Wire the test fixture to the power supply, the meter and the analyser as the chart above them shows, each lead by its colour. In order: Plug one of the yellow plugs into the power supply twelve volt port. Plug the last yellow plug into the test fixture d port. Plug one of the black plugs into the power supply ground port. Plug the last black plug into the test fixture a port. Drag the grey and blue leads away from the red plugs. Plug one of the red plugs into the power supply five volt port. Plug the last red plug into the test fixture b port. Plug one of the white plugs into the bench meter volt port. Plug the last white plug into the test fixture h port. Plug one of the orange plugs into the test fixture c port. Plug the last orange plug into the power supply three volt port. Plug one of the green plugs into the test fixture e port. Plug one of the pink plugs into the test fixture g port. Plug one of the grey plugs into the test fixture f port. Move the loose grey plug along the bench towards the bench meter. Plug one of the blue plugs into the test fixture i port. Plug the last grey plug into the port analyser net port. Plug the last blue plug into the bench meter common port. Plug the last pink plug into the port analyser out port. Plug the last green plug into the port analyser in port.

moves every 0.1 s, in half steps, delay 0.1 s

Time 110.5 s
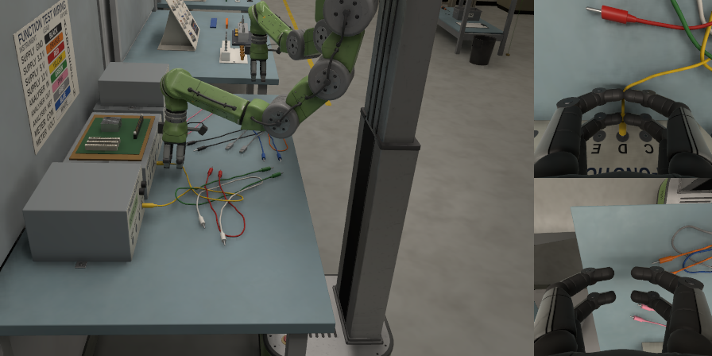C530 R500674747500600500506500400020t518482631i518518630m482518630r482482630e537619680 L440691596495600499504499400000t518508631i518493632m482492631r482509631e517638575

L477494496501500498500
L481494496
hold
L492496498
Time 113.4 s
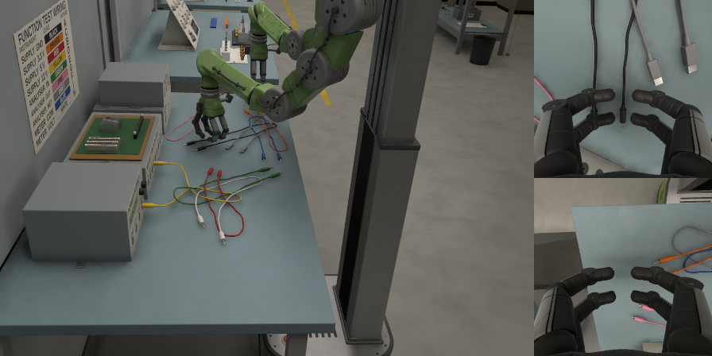C530 R499675747500600500506500400020t518482631i518518630m482518630r482482630e537619680 L463691645501600499569499427021t518518631i518482630m482482630r482518630e520636594

hold
L504512498
L504528498
L504538498
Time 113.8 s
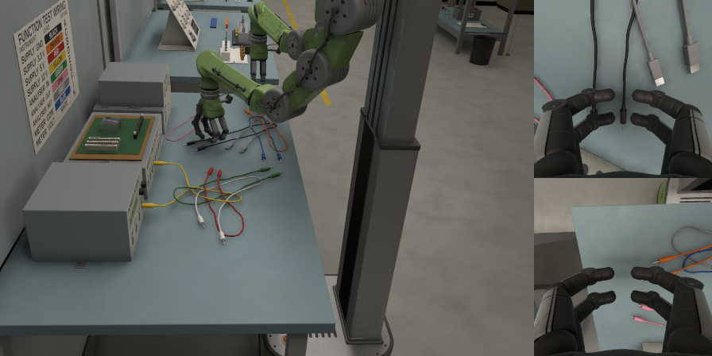C530 R499675747500600500506500400020t518482631i518518630m482518630r482482630e537619680 L463693645501600500569499427021t518518631i518482630m482482630r482518630e520637593

L502534497
L502522497
hold
L504504498i500500501
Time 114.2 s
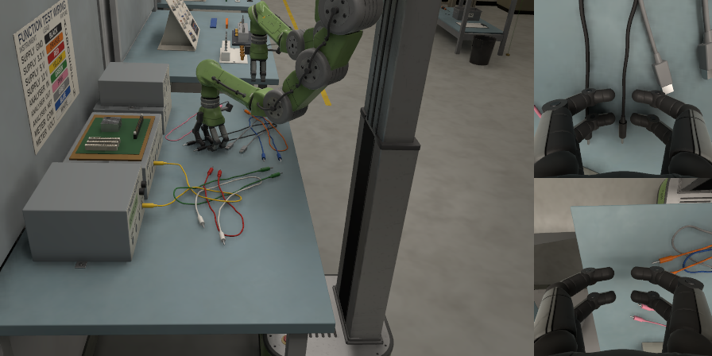C530 R499674747500600500506500400020t518482631i518518630m482518630r482482630e537619680 L463699645501600500569500427020t518518630i518482630m482482630r482518630e520637593

Lm500500501r500500501
Lt500496501i500502501m500502501r500498501
Lt500495501i500504501m500504501r500496501
Li500505500m500504500r500495500
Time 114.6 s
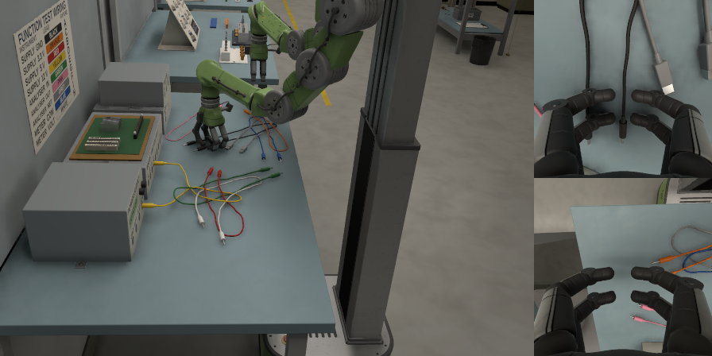C530 R499675747500600500506500400020t518482631i518518630m482518630r482482630e537619680 L463699645500600500569500427016t518515631i518484630m482484630r482517630e520637593

Lt500497500i500505500m500505500r500495500
Lt500497500i500505500m500505500r500495500
Li500504500r500496500
Lt500497501i500504501m500504501r500496501
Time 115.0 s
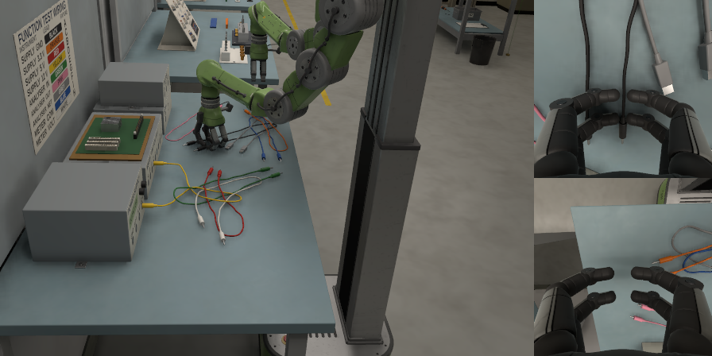C530 R499674747500600500506500400020t518482631i518518630m482518630r482482630e537619680 L463699645500600500569500427006t518511630i518489630m482489630r482511630e520637593

Lt500497501i500504501m500504501r500496501
Lt500497501i500504501m500499501r500501501
Lt500496500i500505500r500501500
Lt500496500i500505500
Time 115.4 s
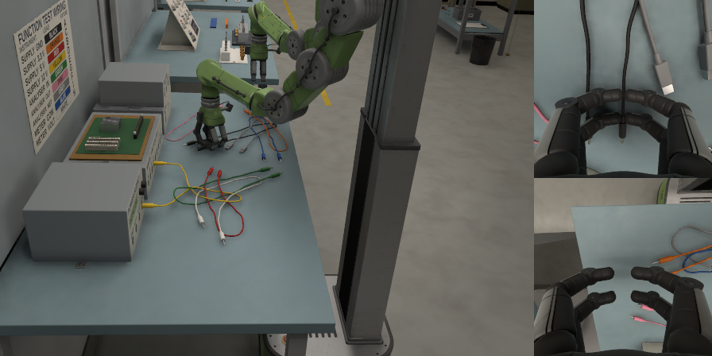C530 R499674747500600500506500400020t518482631i518518630m482518630r482482630e537619680 L463698645500600500569500427000t518508631i518493631m482490631r482510631e520637593

Lt500496500i500506500
Lt500496497i500507496m500507497r500493497
Lt500488491i500519486m500519488r500481488
Lt500481483i500528474m500528477r500472477
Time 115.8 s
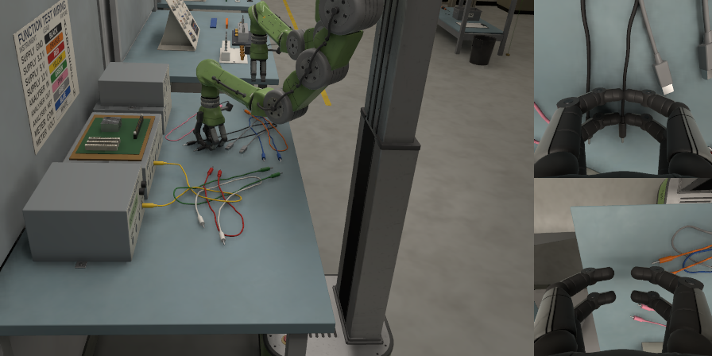C530 R499674747500600500506500400020t518482631i518518630m482518630r482482630e537619680 L463699645500600500569500427000t518507631i518493631m482491630r482508630e520637593

Lt500479483i500530472m500529475r500472476
hold
L505500496i500530474m500528477
L505498496
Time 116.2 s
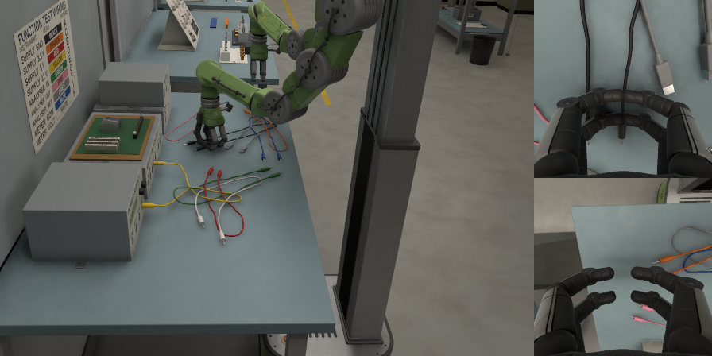C530 R499674747500600500506500400020t518482631i518518630m482518630r482482630e537619680 L463699645501600500569500427000t518506630i518493630m482492629r482507629e520637593

L502496497
L501494498t501481486i500529476m500526479r500474480
Lt501485489i500525481m500522484r500478485
L503494499t500488492i500520486m500518489r500483490
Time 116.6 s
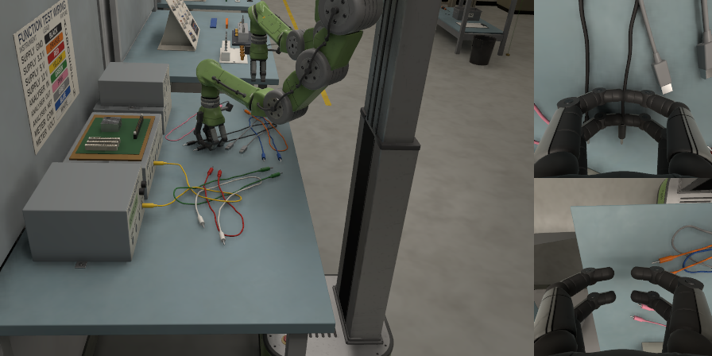C530 R499674747500600500506500400020t518482631i518518630m482518630r482482630e537619680 L463698645501600500569500427000t518507630i518494631m482492629r482507629e520637593

L504486498t500490493i500517489m500514492r500486492
L501474498
L501466498
L501466498m500515490
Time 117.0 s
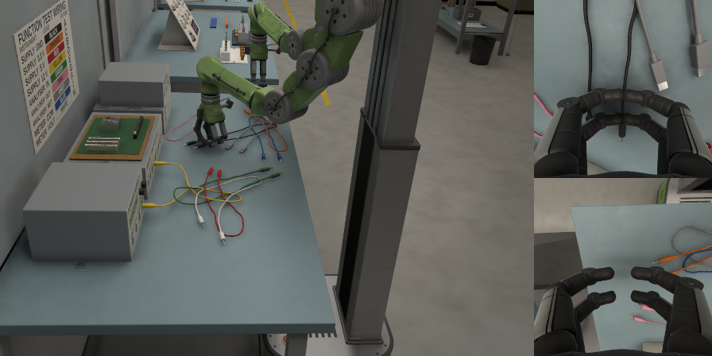C530 R499674747500600500506500400020t518482631i518518630m482518630r482482630e537619680 L463694645500600500569500427000t518507631i518493631m482492630r482508630e520637593

L503478499
L501490498
hold
hold
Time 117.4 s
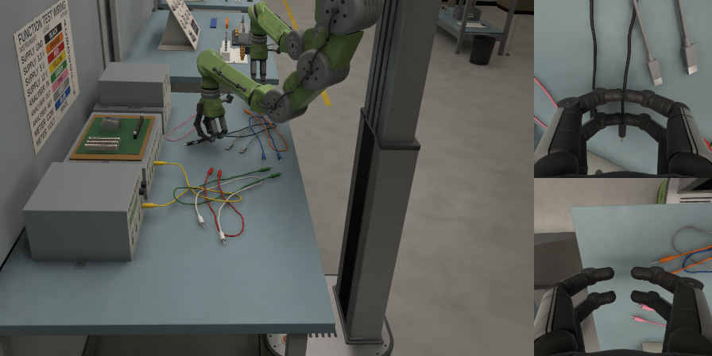C530 R499674747500600500506500400020t518482631i518518630m482518630r482482630e537619680 L463691645500600500569500427000t518507631i518493631m482492630r482508630e520637593

hold
hold
hold
L504498498
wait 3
L501478491
L500456479500504500500
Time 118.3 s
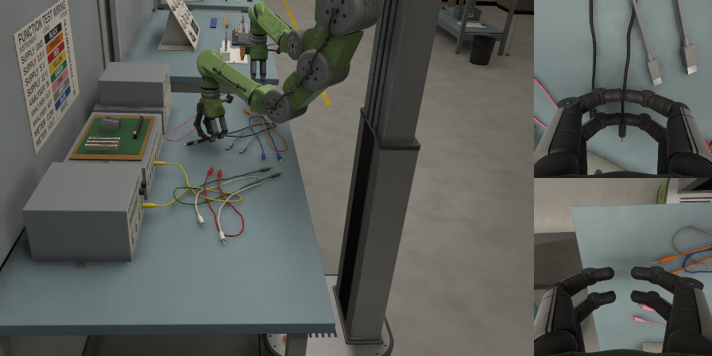C530 R499674747500600500506500400020t518482631i518518630m482518630r482482630e537619680 L464691645501600500569499427000t518507631i518493631m482492630r482508630e520637593

L500438447499508502500t501488492i500519487m500517489r500484490
L503436414497512501500t501486490i500522484m500519486r500481487
L503448386498514499500t500484488i500524481m500522484r500478484
L502468372498518499500t500482486i500527478m500525481r500476481
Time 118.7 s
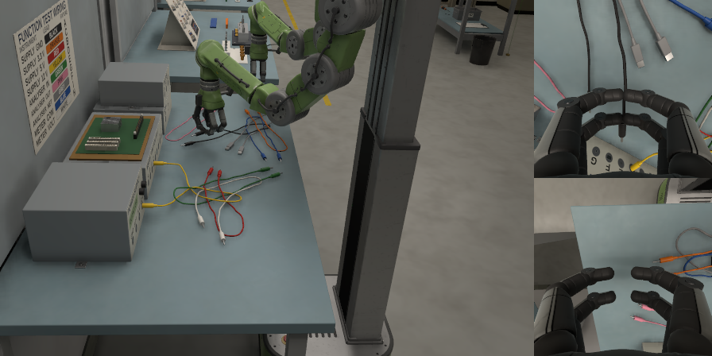C530 R499675747500600500506500400020t518482631i518518630m482518630r482482630e537619680 L463680635500600500565500424000t518507631i518493631m482492630r482508630e522637588

L501486365498518499500t500480484i500529474m500527478r500474478
L500496364498518499500t500479482i500531471m500529475r500471475
L500500364497518501500
L500502364497520501500i500532471
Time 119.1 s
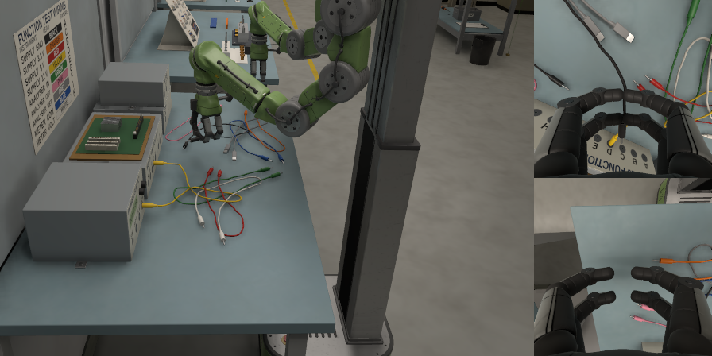C530 R499674747500600500506500400020t518482631i518518630m482518630r482482630e537619680 L463676605500600500554500416000t518506631i518493631m482493630r482507630e531639573

L501500362497520501500
L501500362497520501500
L501500362497518501500
L501502362497518501500
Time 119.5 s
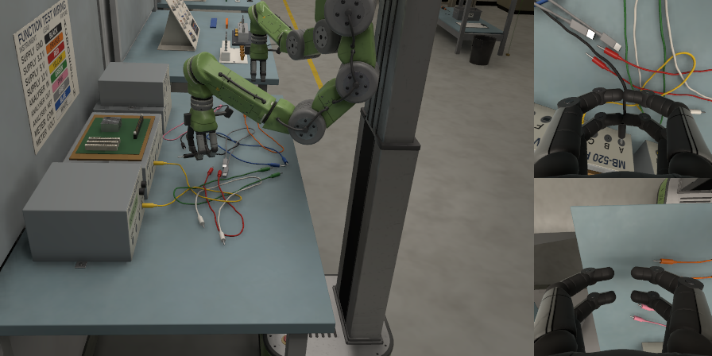C530 R499675747500600500506500400020t518482631i518518630m482518630r482482630e537619680 L463676581499600500543501410000t518506631i518493631m482493630r482507629e535639567

L501502362497518501500
L501500362497520501500
L501500362497520501500
L500500364497518501500
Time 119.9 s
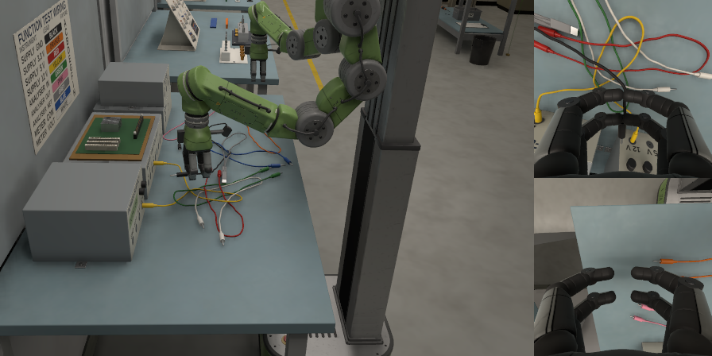C530 R499674747500600500506500400020t518482631i518518630m482518630r482482630e537619680 L463676550498600500529501404000t518506631i518493631m482493630r482507629e535637561

L500502364497518501500
L500504364497518501500
L501516369497518501500
L498528379497516501500
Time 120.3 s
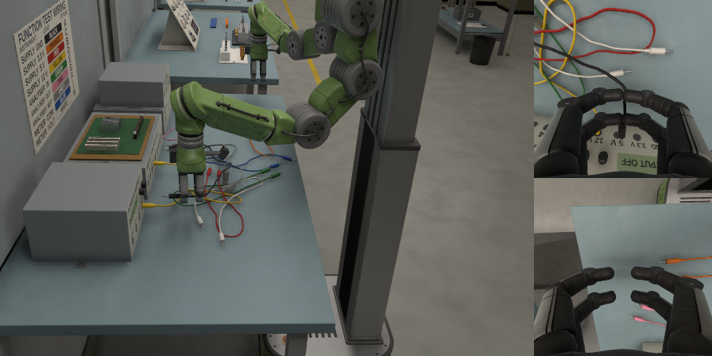C530 R499674747500600500506500400020t518482631i518518630m482518630r482482630e537619680 L462677522498600500516501401000t518506631i518493631m482493630r482507629e529635552

L489544399497514501500
L476554422497512501500
L464546454
L461530480
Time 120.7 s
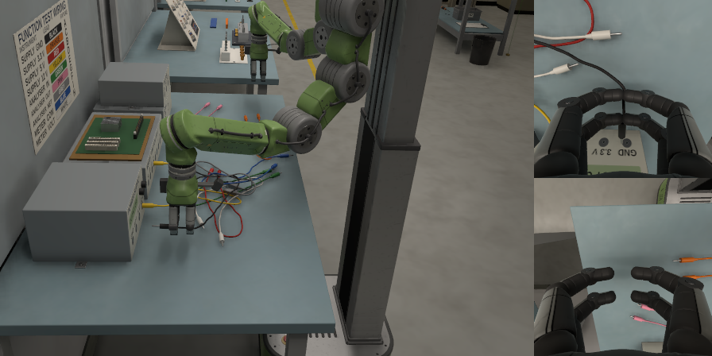C530 R499674747500600500506500400020t518482631i518518630m482518630r482482630e537619680 L460685504498600500507500400000t518506631i518493631m482493630r482507629e524635546

L472514496
hold
Lt501480484i500530474m500527478r500473478
Lt501483487i500526479m500523483r500477483
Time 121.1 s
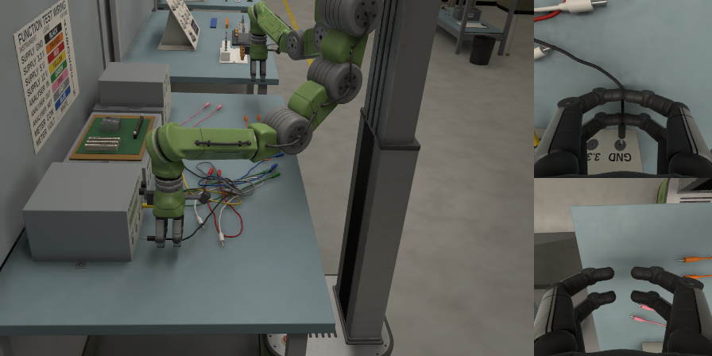C530 R499674747500600500507500400020t518482631i518518630m482518630r482482630e537619680 L454689501498600499506499400000t518506631i518493631m482493630r482507629e520634543

Lt500487491i500521485m500519488r500482488
Lt500489493i500518488m500515491r500486491
Lt500490494i500516490m500513492r500487492
L499500502t500489493i500517489m500514491r500486491
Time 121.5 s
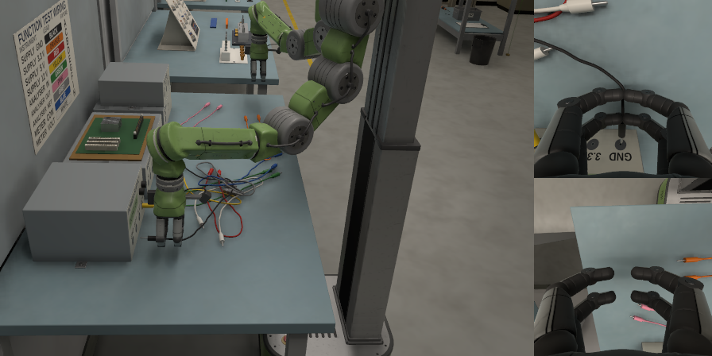C530 R499674747500600500506500400020t518482631i518518630m482518630r482482630e537619680 L454689501498600499506499400000t518507631i518493632m482492631r482508630e520634543

Lt500489492i500518488m500515490r500485490
L502498501i500518487
hold
hold
hold
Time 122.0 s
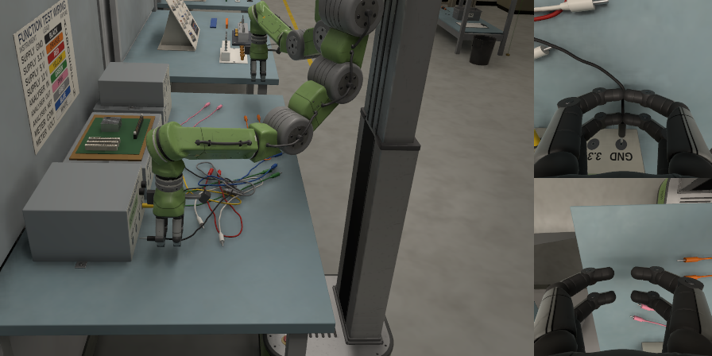C530 R499674747500600500506500400020t518482631i518518630m482518630r482482630e537619680 L454689501498600499506499400000t518507631i518493632m482492631r482508630e520634543

hold
L493502500501500498500
L484506500
L478506499
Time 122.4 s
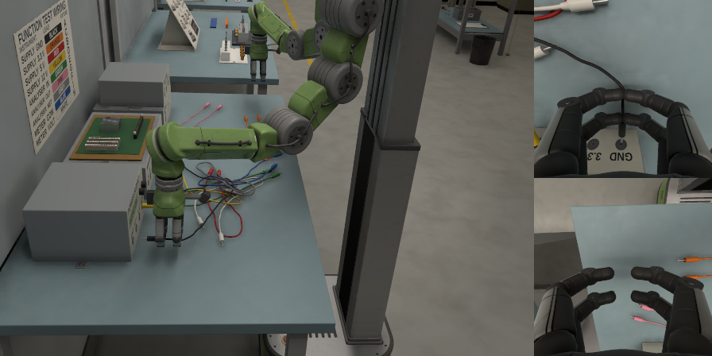C530 R499674747500600500506500400020t518482631i518518630m482518630r482482630e537619680 L453690501499600499507499400000t518507631i518493632m482492631r482508630e518634543

L479506500
L485502498
L491498499
L496496500
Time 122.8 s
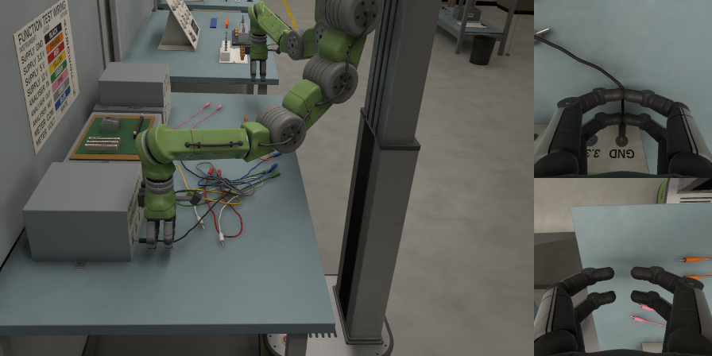C530 R499674747500600500506500400020t518482631i518518630m482518630r482482630e537619680 L449691501499600499506500400000t518507631i518493632m482492631r482508630e515633542

Lt500486490i500521484m500519487r500482487
Lt500484488i500524481m500521484r500479484
Lt500482486i500527478m500524481r500476482
Lt500481485i500528476m500526479r500474480
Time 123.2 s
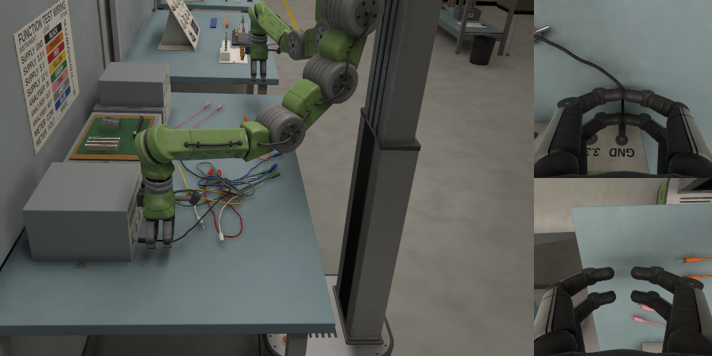C530 R500674747500600500506500400020t518482631i518518630m482518630r482482630e537619680 L448691501499600500507500400000t518507631i518493632m482492630r482508630e515632541

L489496499500500500500t500481484i500529475m500526478r500474479
L482496499i500530474m500527478r500473478
L476494498499500497500t500480483i500530473m500527477
L478494499i500531473m500528477r500472477
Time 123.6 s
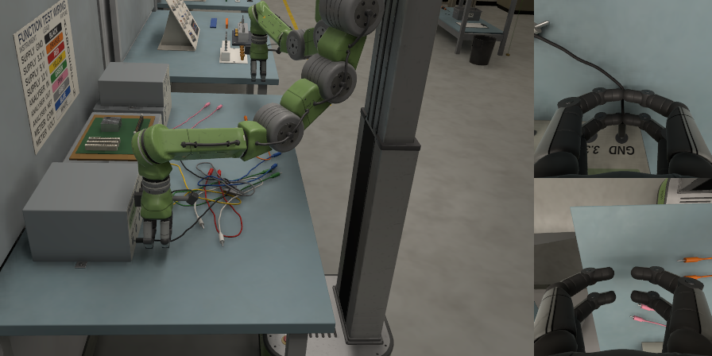C530 R499674747500600500507500400020t518482631i518518630m482518630r482482630e537619680 L447691501500600500507500400000t518506631i518493632m482492630r482508630e512631541

L479492500i500531472m500528476r500472476
L487496499t501479482i500532471m500529475r500471475
L494496499i500531472m500528476r500472476
L497496498t500482485i500528476m500526480r500475480
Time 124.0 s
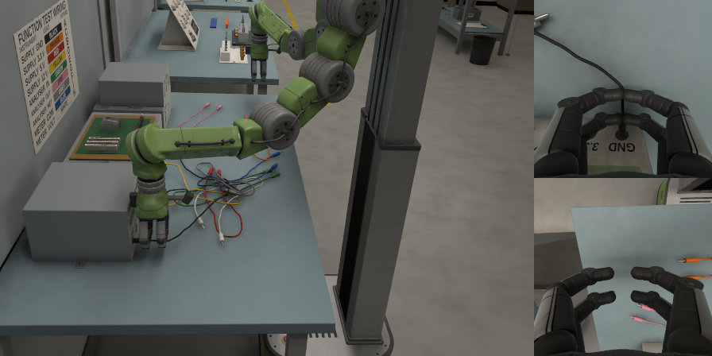C530 R500674747500600500507500400020t518482631i518518630m482518630r482482630e537619680 L445691501501600500507500400000t518506631i518493632m482492630r482508630e511630540

L498496499t500484487i500525480m500523483r500478483
Lt500486490i500522484m500519487r500481487
Lt500488492i500519487m500516490r500484490
Lt500491494i500515491m500512493r500488493
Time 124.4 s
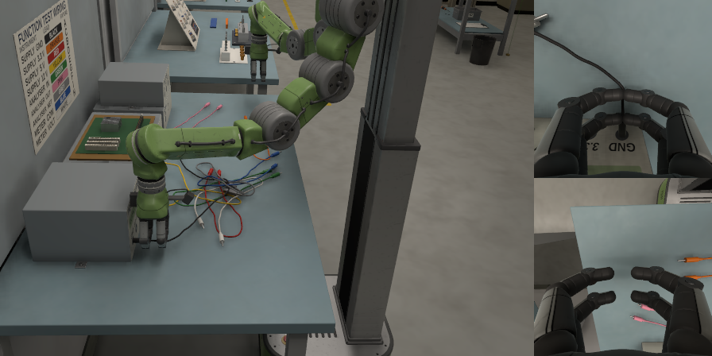C530 R499674747500600500506500400020t518482631i518518630m482518630r482482630e537619680 L445691501501600499507499400000t518507631i518493632m482492630r482508630e511630540

Lt500492495i500513492m500510494r500490494
L500498500t500497496i500507494m500506496r500495496
L504496500t500505498i500497497m500497499r500503499
L513480501t500510499i500490498m500491500r500509500
L529464503t500510499i500488499m500489500r500510500
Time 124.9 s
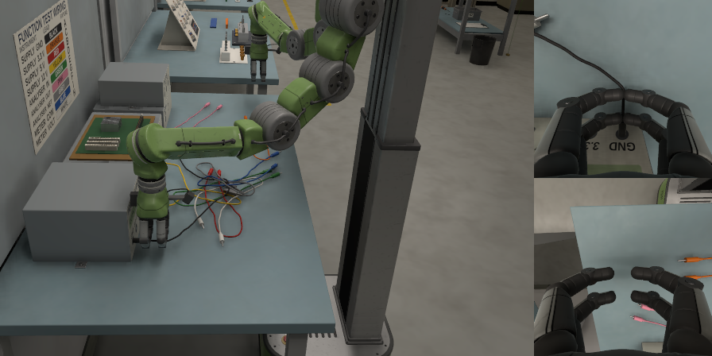C530 R499674747500600500506500400020t518482631i518518630m482518630r482482630e537619680 L446690501500600499507499400001t518510630i518493630m482491630r482510630e512631541

L559454513500502500500t500507500i500488500
L581454532500508500500i500495500m500496500r500504500
L558456568497520501500r500501500
L519460600496530500500i500501500
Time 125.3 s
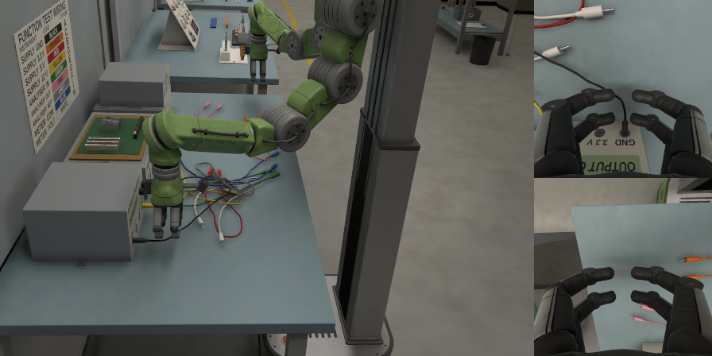C530 R499674747500600500506500400020t518482631i518518630m482518630r482482630e537619680 L457681506499600499503499400022t518518630i518481630m482482631r482518630e524634547

L490472621494536499500
L480488627495538497500
L481496630496538500500
L482498628497538501500
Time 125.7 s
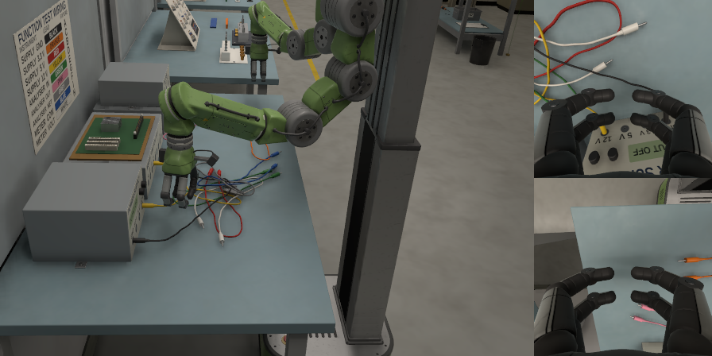C530 R499675747500600500506500400020t518482631i518518630m482518630r482482630e537619680 L455676530499600494478494403021t518519630i518482630m482482630r482518630e527635557

L485500627496538502500
L484500629496538502500
L484500629496538502500
L479500629496538502500
